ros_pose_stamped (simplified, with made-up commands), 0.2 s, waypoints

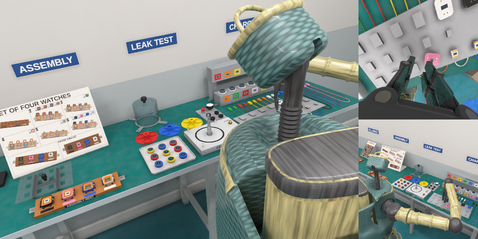R 651 -319 860, 0 -1 -100, -34 -94 1, 27. Base. Camera -403 283 1459, 87 -8 -49, -15 -98 -11
pose: {position: {x: 0.6514, y: -0.3191, z: 0.8601}, orientation: {x: 0.985, y: -0.172, z: 0.001, w: 0.003}}
gripper: {position: 0.0267}
base: {forward: 0.0000, left: 0.0000, turn_left: 0.000}

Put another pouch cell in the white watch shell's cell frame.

pose: {position: {x: 0.6597, y: -0.3566, z: 0.8581}, orientation: {x: 0.995, y: -0.102, z: 0.002, w: 0.004}}
